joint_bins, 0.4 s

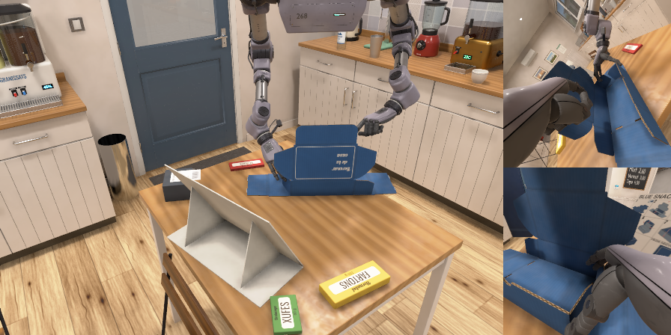R joints -45 -2 104 67 -34 -50, 148 -100 71, 4 55 -84, 98 12 12, 96, tips 15 -17 120, 26 105 123, 5 105 123, -17 113 118, -40 103 103. L joints -56 24 130 71 -41 -96, 140 193 181, 33 -18 -93, -26 93 -27, 0, tips 33 -78 94, 26 -110 121, 5 -40 64, -11 -38 59, -27 -36 55. Torso joints 689. Base. Camera 1379 -161 810, -86 -6 -51, -5 100 -4

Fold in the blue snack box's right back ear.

111 131 156 124 128 138 255 128 128 128 128 128 128 128 131 127 128 126 130 128 129 128 138 155 93 159 95 115 0 128 128 128 128 128 128 128 128 128 128 128 128 128 128 128 128 128 128 128
